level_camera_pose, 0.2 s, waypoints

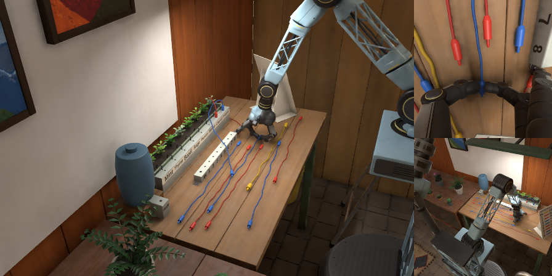R 213 946 1573, -10 99 11, -82 -14 55, 4, tips 0 -17 156, 30 111 168, 0 11 159, -30 107 170. Base. Camera 1750, -2 51 86, 100 3 0
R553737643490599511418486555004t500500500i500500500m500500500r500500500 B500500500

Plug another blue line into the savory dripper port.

R553734644491599511417486555000t500513494i500497502m500478487r500489506
